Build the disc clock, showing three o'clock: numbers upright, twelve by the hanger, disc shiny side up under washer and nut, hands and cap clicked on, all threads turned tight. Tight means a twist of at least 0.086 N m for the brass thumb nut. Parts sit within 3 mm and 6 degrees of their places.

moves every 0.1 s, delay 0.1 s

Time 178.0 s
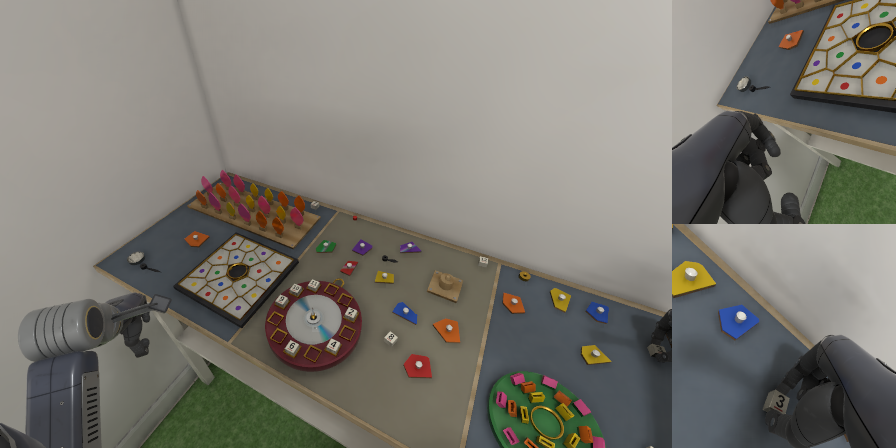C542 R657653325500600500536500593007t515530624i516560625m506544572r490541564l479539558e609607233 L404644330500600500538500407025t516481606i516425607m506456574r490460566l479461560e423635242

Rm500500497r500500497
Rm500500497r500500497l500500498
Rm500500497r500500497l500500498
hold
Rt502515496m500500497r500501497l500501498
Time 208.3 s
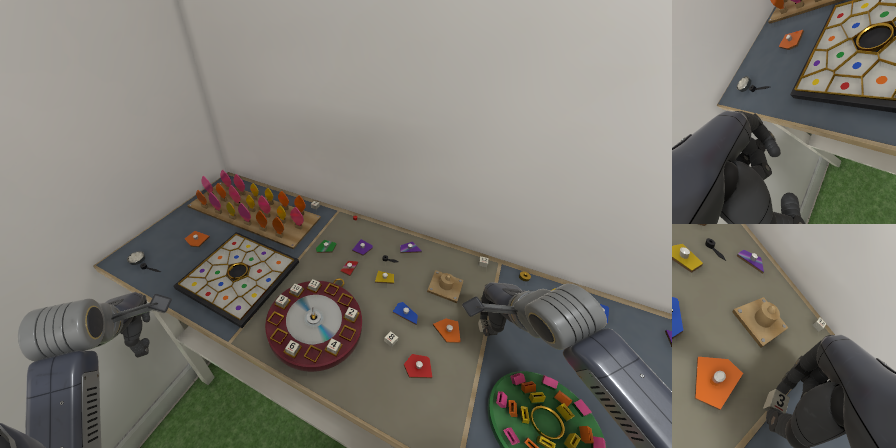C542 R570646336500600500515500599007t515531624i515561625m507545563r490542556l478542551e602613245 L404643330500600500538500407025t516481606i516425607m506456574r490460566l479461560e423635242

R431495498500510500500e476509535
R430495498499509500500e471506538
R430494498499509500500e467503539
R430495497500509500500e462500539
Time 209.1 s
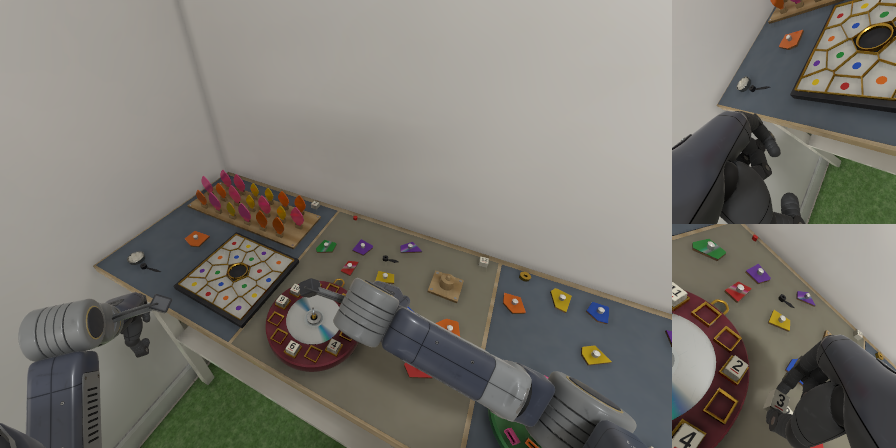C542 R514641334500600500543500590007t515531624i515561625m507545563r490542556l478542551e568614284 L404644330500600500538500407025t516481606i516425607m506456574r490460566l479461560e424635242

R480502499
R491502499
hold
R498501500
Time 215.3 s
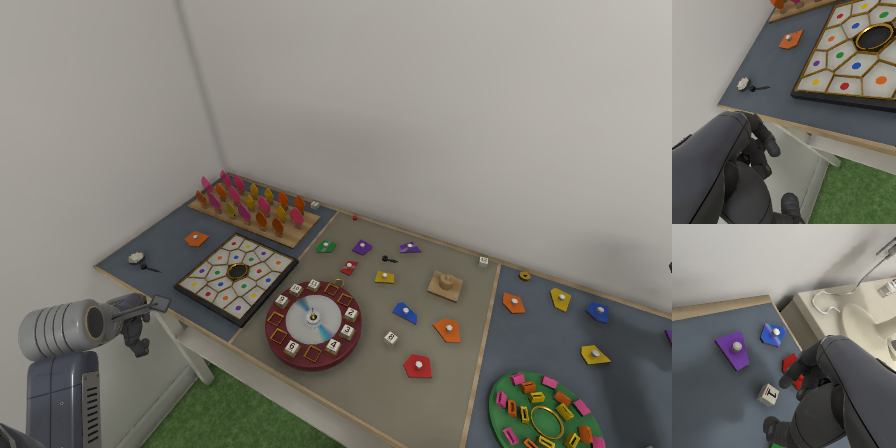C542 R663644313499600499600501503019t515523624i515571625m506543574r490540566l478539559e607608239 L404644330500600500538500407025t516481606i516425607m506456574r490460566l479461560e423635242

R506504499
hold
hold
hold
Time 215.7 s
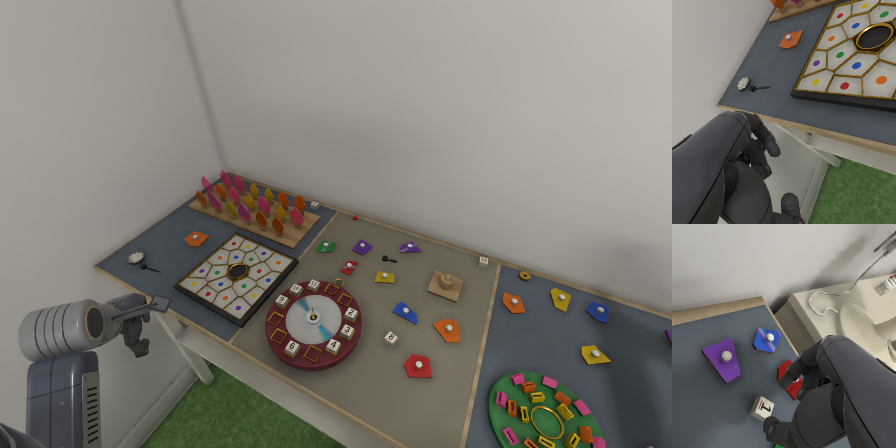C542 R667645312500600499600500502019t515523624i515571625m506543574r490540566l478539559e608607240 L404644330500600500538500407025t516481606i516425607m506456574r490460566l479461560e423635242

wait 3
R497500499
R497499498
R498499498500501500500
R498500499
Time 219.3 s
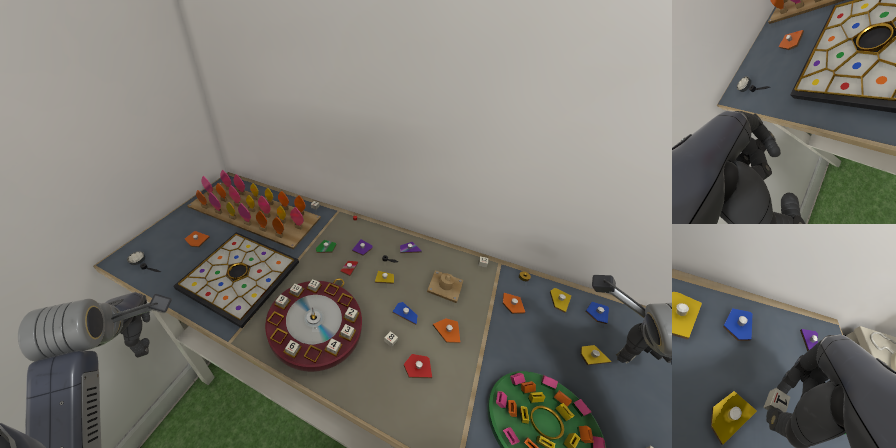C542 R632646321500600500584500554006t515532624i515562625m507545563r490541556l478541551e601616232 L404644330500600500538500407025t516481606i516425607m506456574r490460566l479461560e423635242

R438497515500472501500r500502499l500501500e498503496
R438497515500472501500e499501499
R438498515500472500500e501499502
R438498515500472500500e503497505
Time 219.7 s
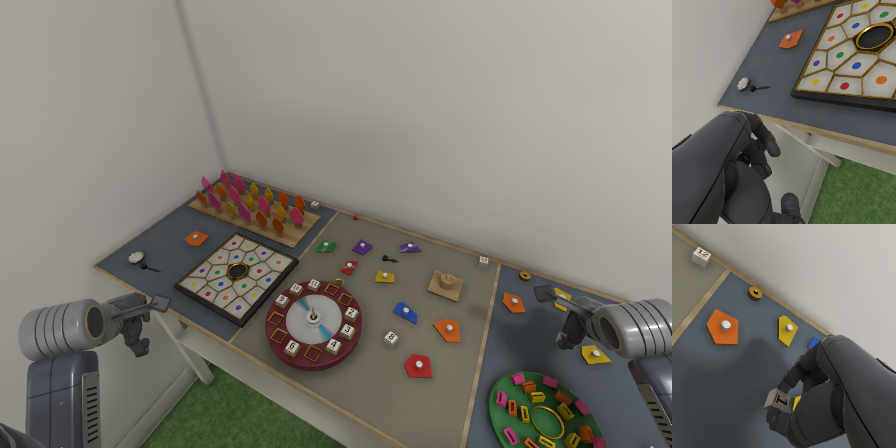C542 R605645328500600500555500584006t515532624i515562625m507545563r490543556l478542551e600617232 L404643330500600500538500407025t516481606i516425607m506456574r490460566l479461560e423635242

R438497515500471501500e504496509
R438497515500471501500e504495513
R438498515500472500500e505493516
R438498515500472500500e504492520
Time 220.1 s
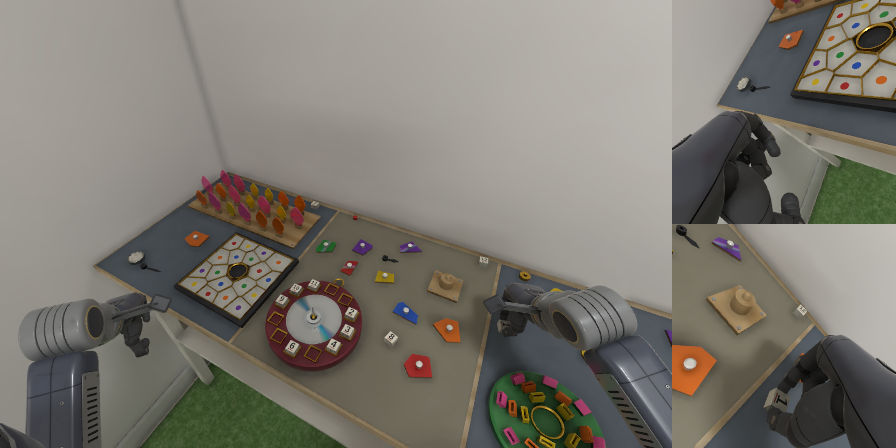C542 R579644334500600499514500599006t515532624i515562625m507545563r490543556l478542551e601616239 L404643330500600500538500407025t516481606i516425607m506456574r490460566l479461560e423635242

R438498515500472501500e503491523
R438497515500472501500e502490527
R438497515500472501500e499489530
R438497515501472501500e495489531
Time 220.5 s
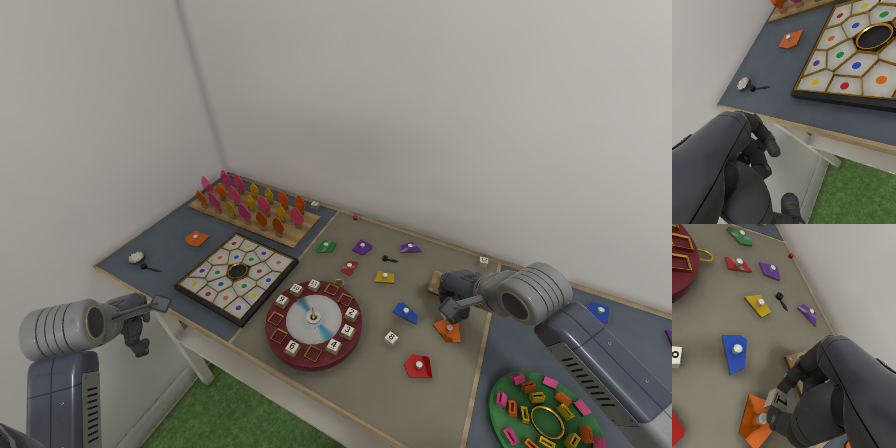C542 R552642341500600499472501596006t515532624i515562625m507545563r490543556l478542551e601611254 L404644330500600500538500407025t516481606i516425607m506456574r490460566l479461560e423635242

R439497515501472500500e491488533
R439498515500473500500e487487534
R439498515500473501500e483487534
R441498515500473501500e479488532
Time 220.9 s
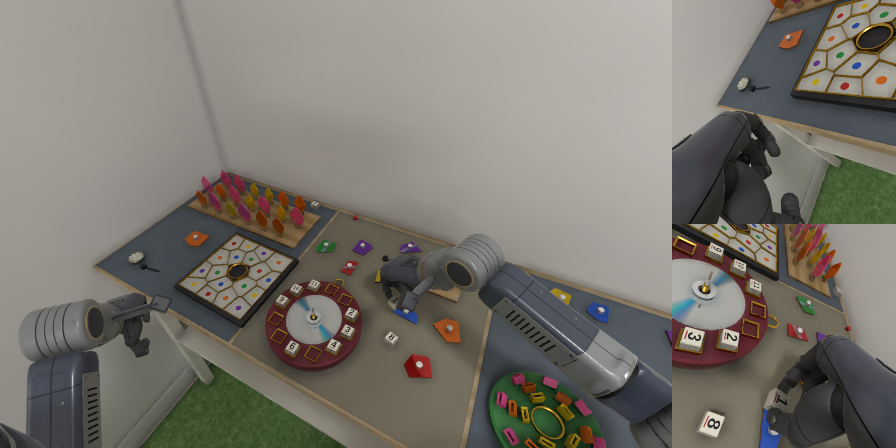C542 R525641348500600499435501576006t515532624i515562625m507545563r490543556l478542551e595605274 L404644330500600500538500407025t516481606i516425607m506456574r490460566l479461560e423635242

R448499513501476501500e478491526
R457502510501480500500e480494518
R472503506501487500500e489498508
R485503503500494501500
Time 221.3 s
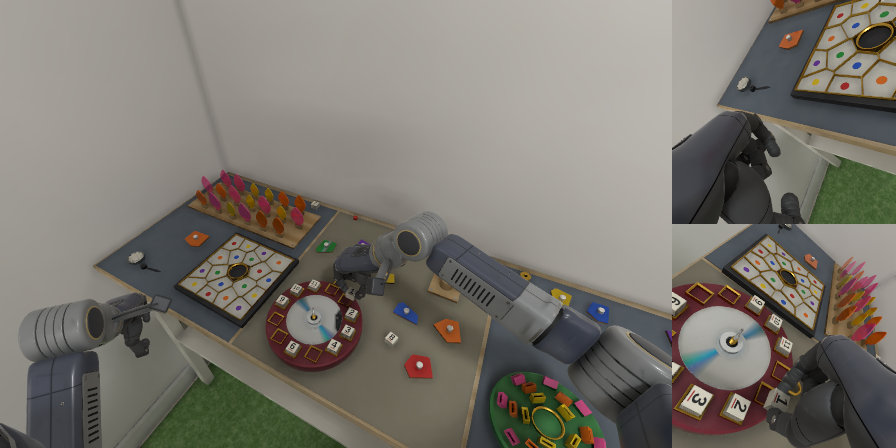C542 R505641353500600500413500550006t515532624i515562625m507545563r490543556l478542551e582599290 L404644330500600500538500407025t516481606i516425607m506456574r490460566l479461560e424635242

R494503501500498501500
R498502500
hold
hold
hold
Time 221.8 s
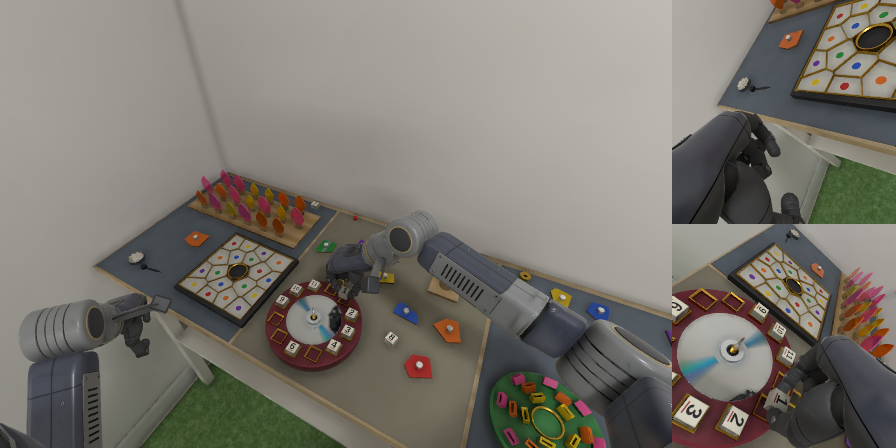C542 R502642353499600500412499547006t515532624i515562625m507545563r490543556l478542551e579598292 L404644330500600500538500407025t516481606i516425607m506456574r490460566l479461560e424635242

hold
hold
R500501500
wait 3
R499505499500500499500
R499508499
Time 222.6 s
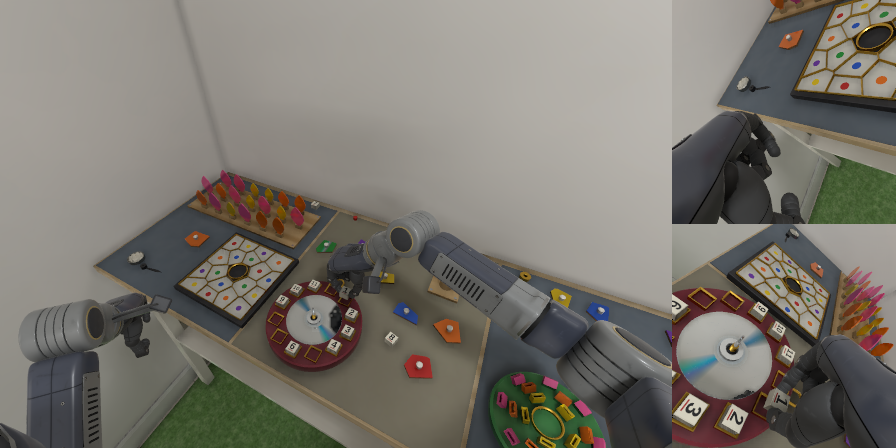C542 R503642354499600500412499547006t515532624i515562625m507545563r490543556l478542551e579598291 L404644330500600500538500407025t516481606i516425607m506456574r490460566l479461560e424635242

R498512499
R498513500
R499511500500500499500
R499507499t501511497i502489497
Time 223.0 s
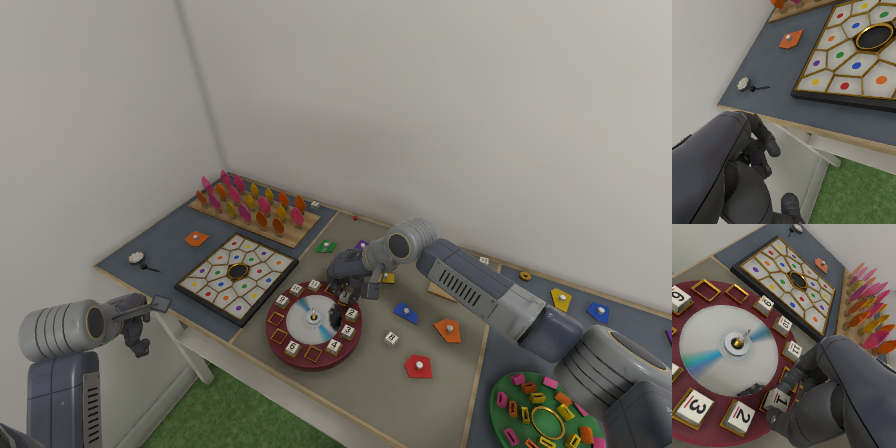C542 R503646353500600500412500547006t515532624i515562625m507545563r490543556l478542551e578600291 L404644330500600500538500407025t516481606i516425607m506456574r490460566l479461560e424635242

Rt500504499i500496499
Rt500499500i500501500
Rt500498500i500502500
Rt500497500i500504500
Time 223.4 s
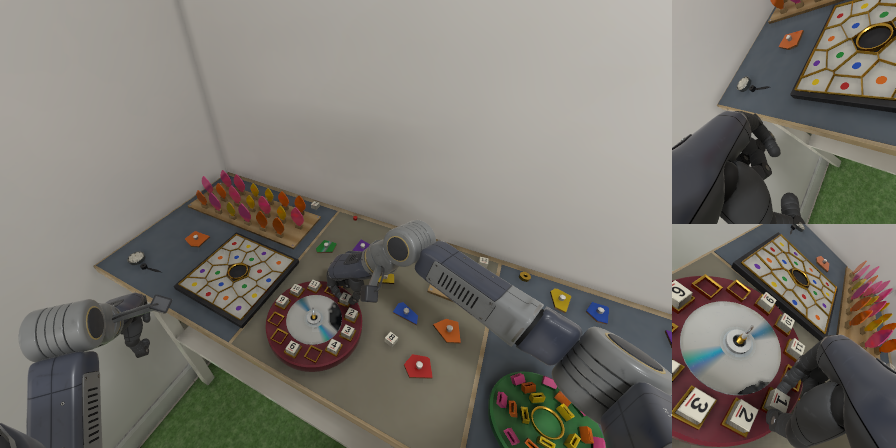C542 R503647354500600500412500547008t515531624i515562625m507545563r490543556l478542551e578601291 L404644330500600500538500407025t516481606i516425607m506456574r490460566l479461560e424635242

Ri500503500
hold
hold
hold
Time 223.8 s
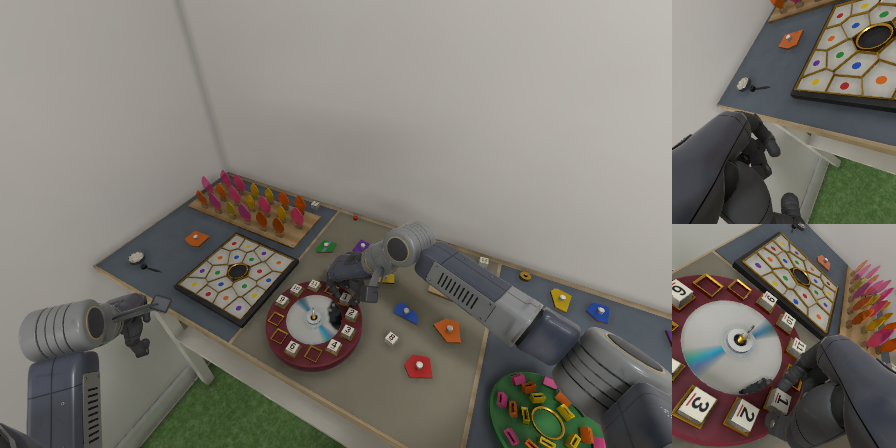C542 R503648353501600500412501547012t515528624i515566625m507545563r490543556l478542551e578601290 L404644330500600500538500407025t516481606i516425607m506456574r490460566l479461560e424635242

hold
R499496500
R499492500
R501488498m500499502r500499502l500499501
R505486496t501499500m500499506r500498504l500498503
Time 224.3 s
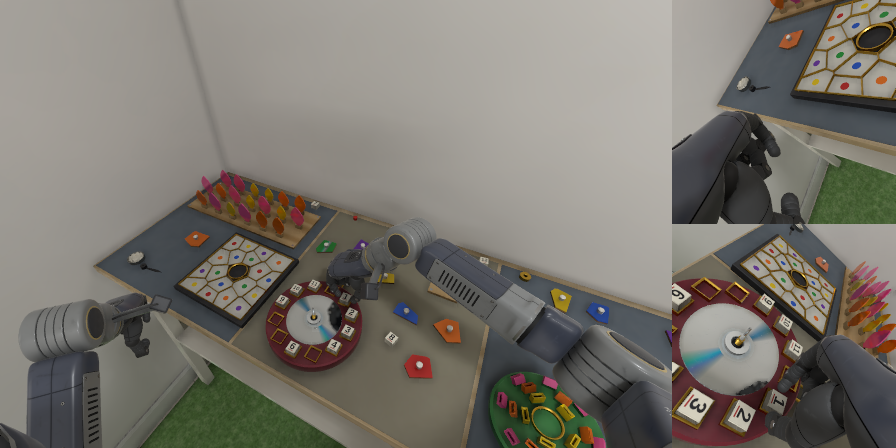C542 R503645353501600500412501547012t515528624i515566625m507545563r490543556l478542551e578600291 L404644330500600500538500407025t516481606i516425607m506456574r490460566l479461560e424635242

R515487491500501500500i500501500m500498507r500497505l501498506e526500485
R526492484499503501500t500495500i500504500m499500508r500499506l501499503e534505475
R539497476498504501500i500504500l501498503e540511462
R548499471498504501500r500500503l501499503e541514452
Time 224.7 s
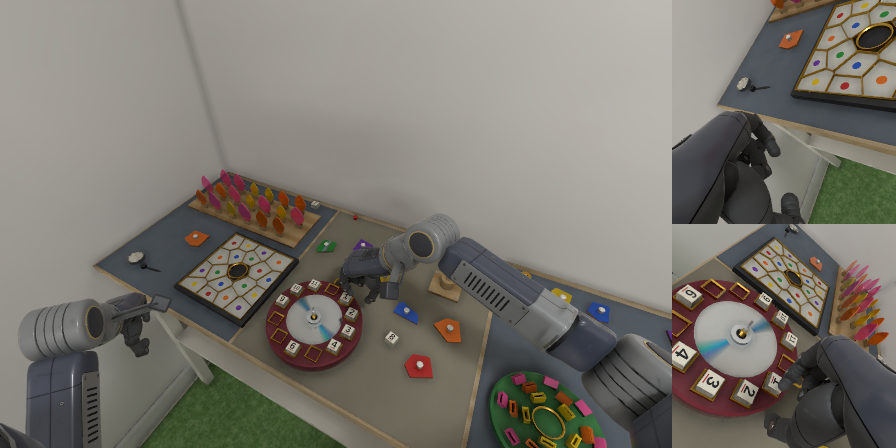C542 R512640348500600499413500549016t515525624i515569625m506543571r490541562l478540556e585599287 L404643330500600500538500407025t516481606i516425607m506456574r490460566l479461560e424635242

R552500469498504501500m500500502r500500502e539515445
R553501468497504502500r500500502e534514441
R553502467497505502500r500500502l500500501e528513439
R553501467497505501500l500500501e523511438
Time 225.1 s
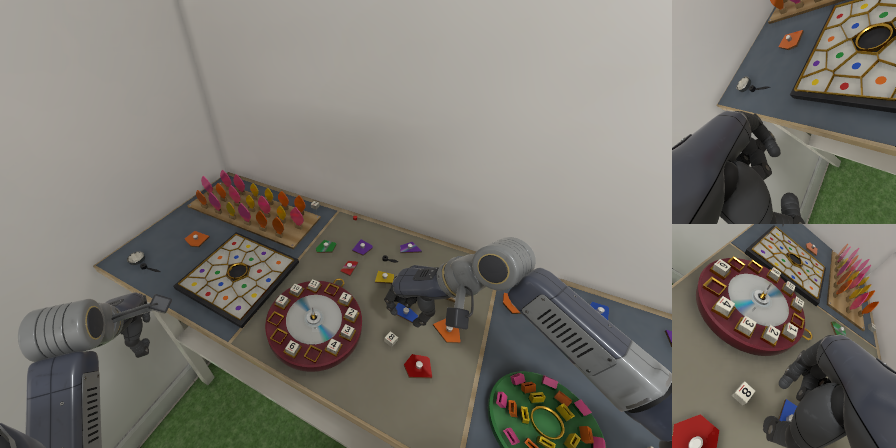C542 R535640335496600497417499555019t515523624i515571625m506543574r490541565l479539559e599605268 L404643330500600500538500407025t516481606i516425607m506456574r490460566l479461560e423635242

R553501467497504500500e517508439
R554501468498504500500e511505441
R554502468498504501500e507503443
R554502468497504501500e504501447
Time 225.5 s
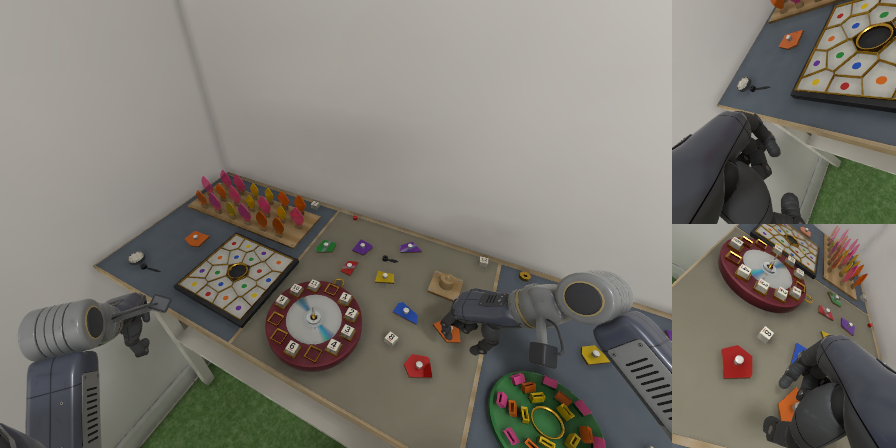C542 R559640321495600494421499561019t515523624i515571625m506543574r490541566l479539560e607608245 L404644330500600500538500407025t516481606i516425607m506456574r490460566l479461560e423635242

R554501468497505501500e500500452
R554501468497505501500e498498456
R554501467498504501500e498495462
R555501468498504501500e499493468
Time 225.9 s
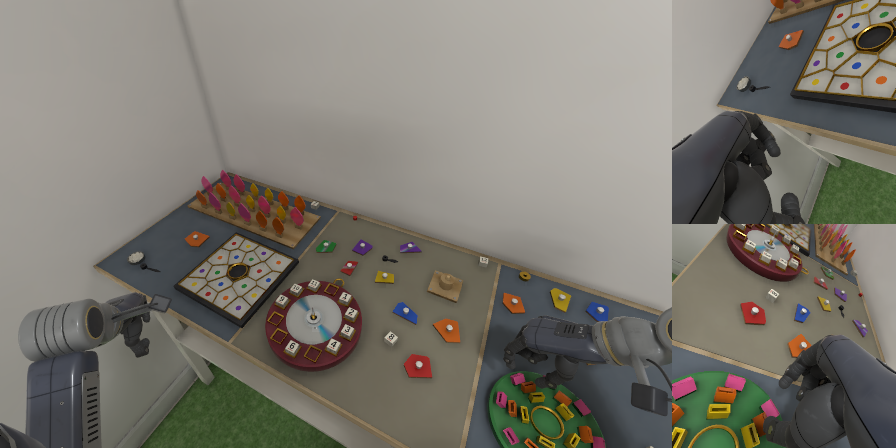C542 R583641307492599492426499567019t515523624i515571625m506543574r490541566l479539560e607608225 L404644330500600500538500407025t516481606i516425607m506456574r490460566l479461560e423635242

R554501468498505501500e500492474
R554501468498505501500e501490480
R553502468498504502500e503489486
R550504470498504501500e505488492
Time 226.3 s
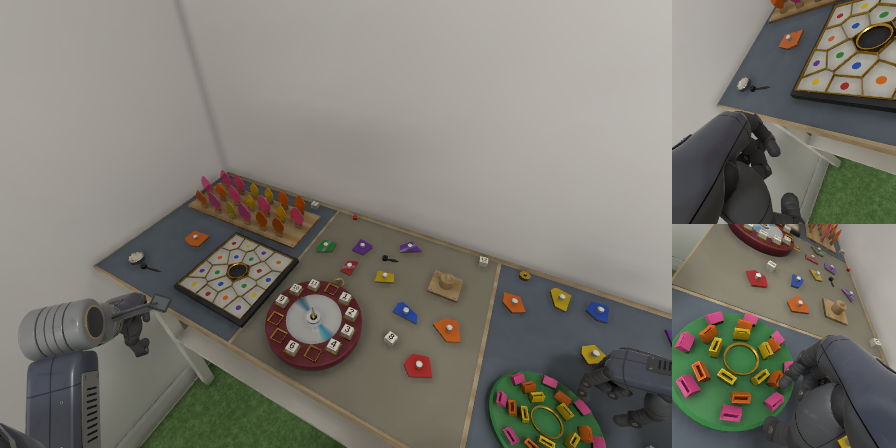C542 R607641293489599490431499572019t515523624i515571625m506543574r490541566l479539560e606605213 L404643331500600500538500407025t516481606i516425607m506456574r490460566l479461560e423635243

R541507475498504501500e506490497
R531508481498503500500
R517509488
R506507494
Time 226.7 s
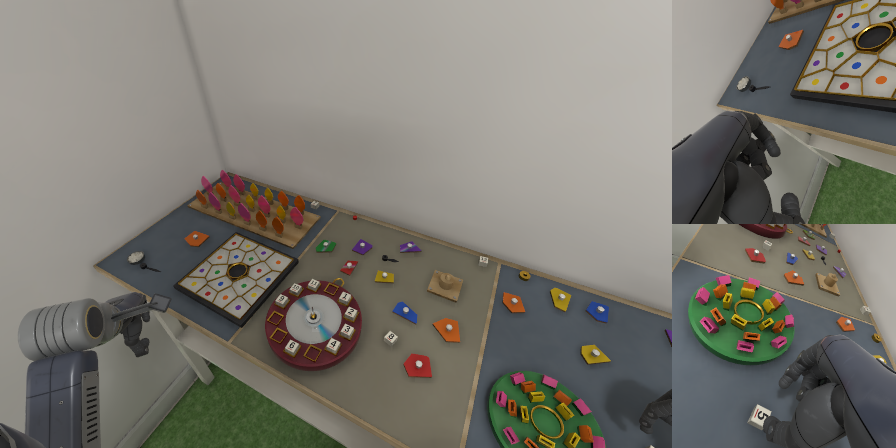C542 R624644284486598489434500575019t515523624i515571625m506543574r490541566l479539560e607602209 L404643331500600500538500407025t516481606i516425607m506456574r490460566l479461560e422635243

R500504498
R499502499500500500500
hold
hold
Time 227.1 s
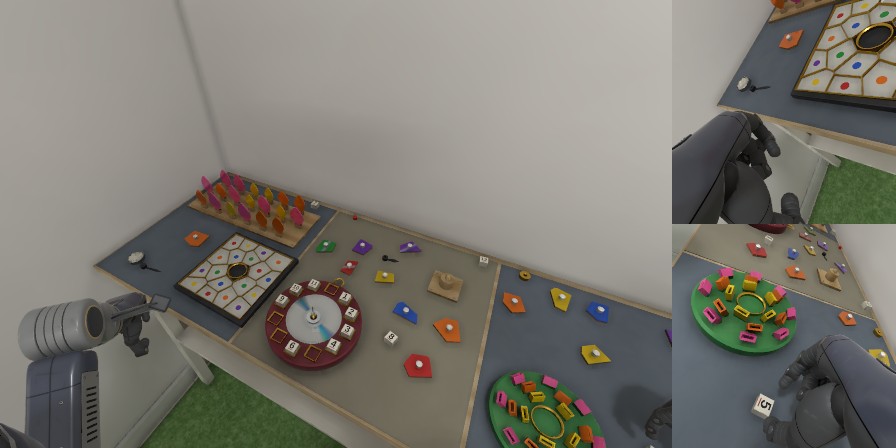C542 R626645283486598489434500575019t515523624i515571625m506543574r490541566l479539560e607602209 L404643331500600500538500407025t516481606i516425607m506456574r490460566l479461560e423635243

hold
hold
R497499499
hold
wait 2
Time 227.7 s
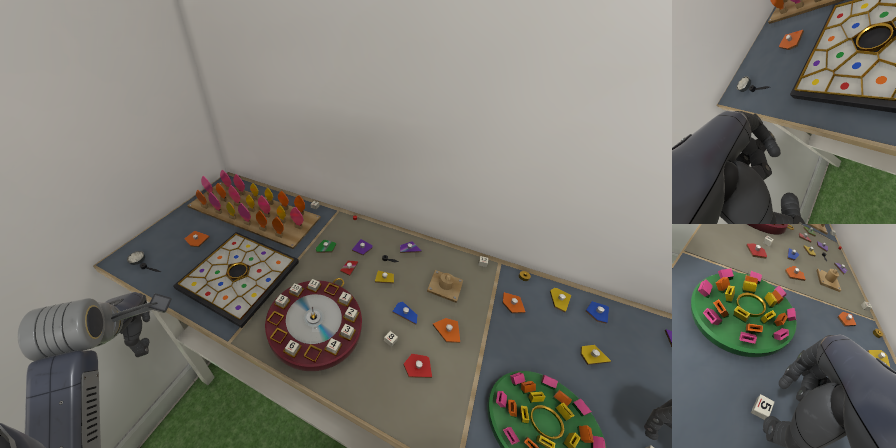C542 R625645283487598489434500575019t515523624i515571625m506543574r490541566l479539560e607602209 L404643331500600500538500407025t516481606i516425607m506456574r490460566l479461560e423635243

R497503499
R496506499
R496510498
R496513498t500504500i499497500
R496514498t500510500i500490500
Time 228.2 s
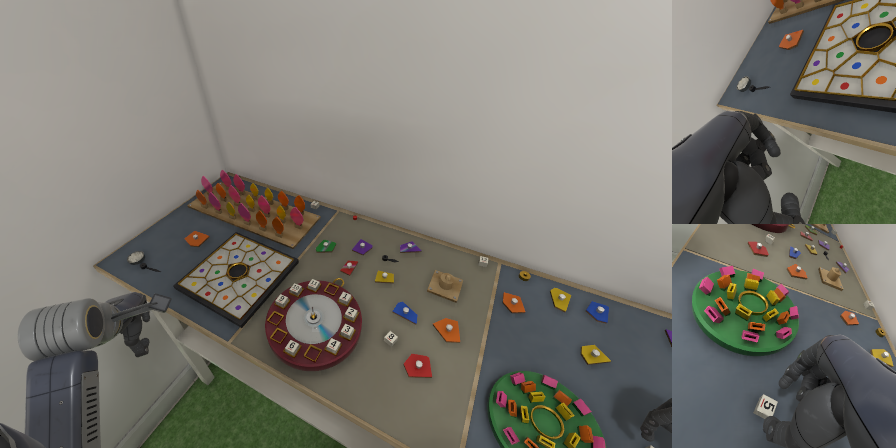C542 R625647283487598489434500575019t515523624i515571625m506543574r490541566l479539560e606603208 L404643331500600500538500407025t516481606i516425607m506456574r490460566l479461560e423635243

R496512498t500504500i500497500
R496509498i500498500
R497505498t500503500i500496500
Rt500503500i500496500
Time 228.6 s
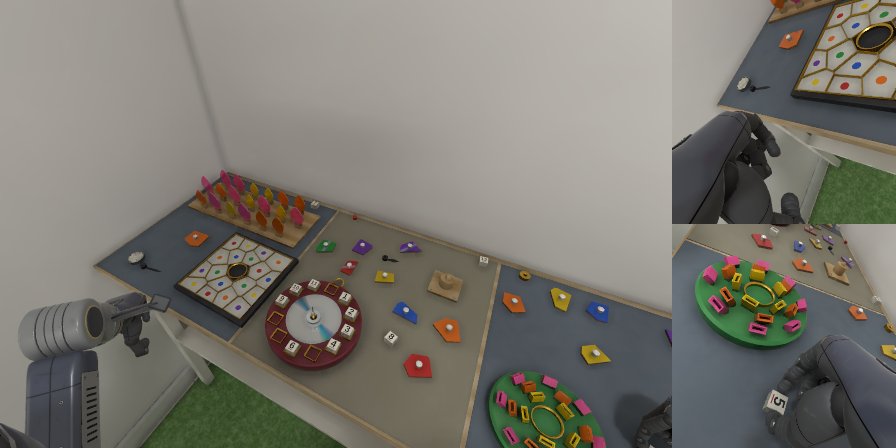C542 R624653282486598489434500575011t515529624i515566625m506543574r490541566l479539560e604606208 L404643331500600500538500407025t516481606i516425607m506456574r490460566l479461560e423635243

R498501499t500504500i500495500
Ri500497499
Rt501508497i501491497m500500498r500500498l500501498
Rt501514495i502486495m500500497r500500497l501500497
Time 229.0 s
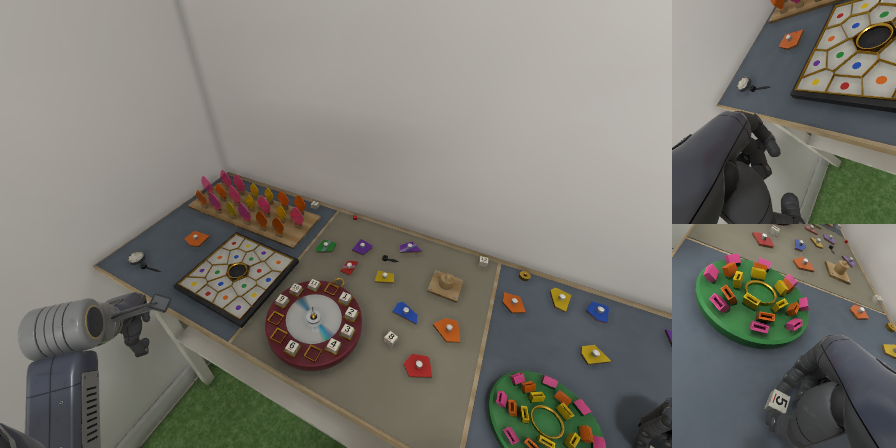C542 R624653282487598489434500575007t515530625i515562625m506543574r490541566l479539559e604606208 L404643331500600500538500407025t516481606i516425607m506456574r490460566l479461560e423635243

Rt501515495i502486495m500500497l501500497
Rm500500497r500500497l501500497
Rt502514496m500500497r500500497
Rm500500497l500500498
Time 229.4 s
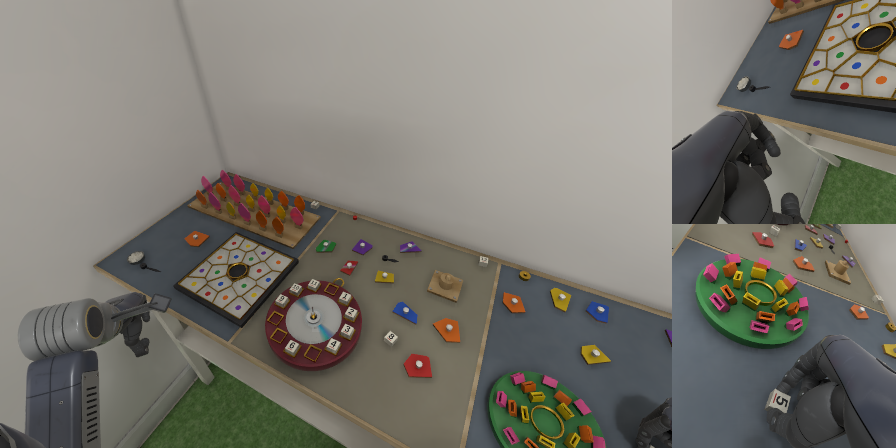C542 R624653282487598489434500575006t515532624i515561625m506544570r490541562l479539556e604606208 L404643331500600500538500407025t516481606i516425607m506456574r490460566l479461560e423635243

Rm500500497r500500497l500500498
R498499499
R498496499m500500497r500501497l500501498
R497491500
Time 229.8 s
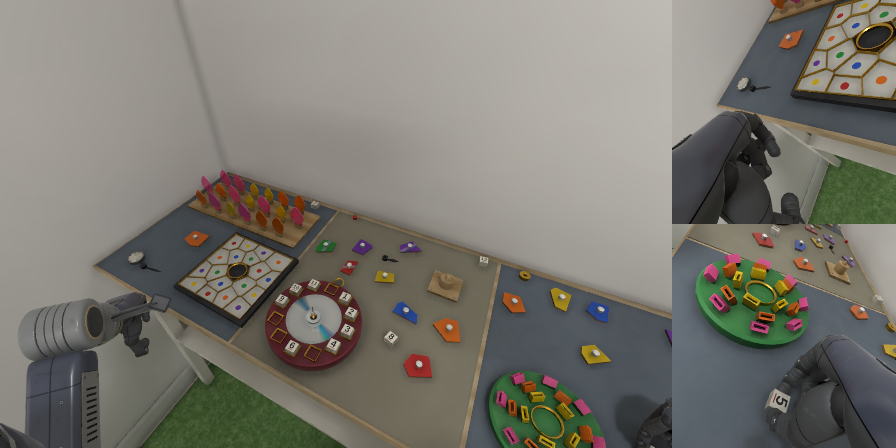C542 R624653282487598489434500575006t515532624i515561625m506544567r490540559l479539553e604606208 L404643331500600500538500407025t516481606i516425607m506456574r490460566l479461560e423635243

R490484502499498500500m500500497l500501498e508490504
R481479506499496500500m500501498r499501498l500501499
R469477511499492500500
R458477516499489501500
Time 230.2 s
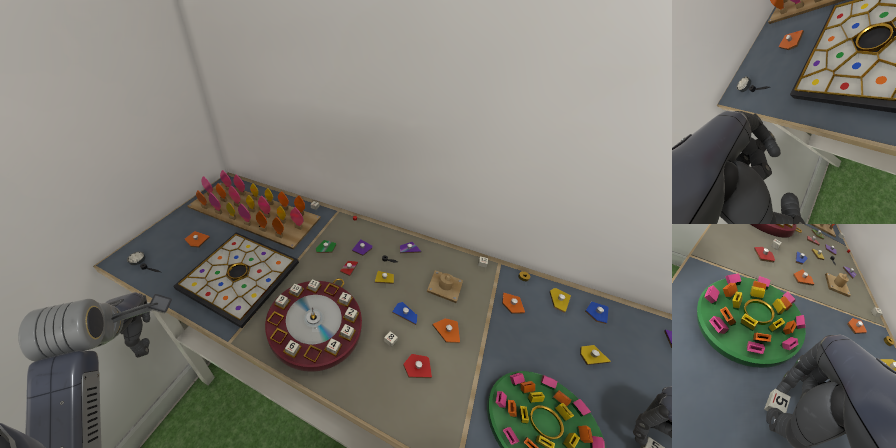C542 R618646284487598487431500573006t515532624i515561625m506544564r490542557l478541551e605604208 L404644331500600500538500407025t516481606i516425607m506456574r490460566l479461560e423635243

R449482519499487501500e508498517
R443488520500487501500e507500519
R440494520500488501500e504504520
R439498519499490501500e501507522
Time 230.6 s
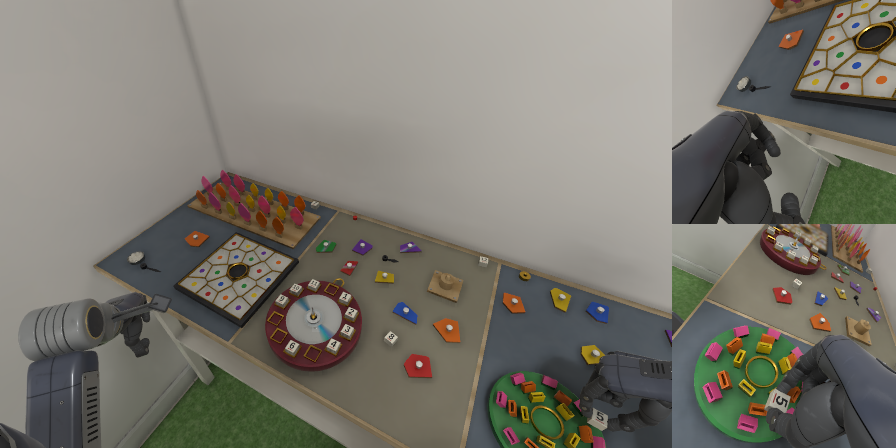C542 R596638292489598484419500558006t515532624i515561625m506545564r490542556l478541551e608603214 L404643331500600500538500407025t516481606i516425607m506456574r490460566l479461560e423635242

R439500518500493501500e499508521
R439501517500496500500e497509520
R438500516e496510520
R438499516501500500500e495509521
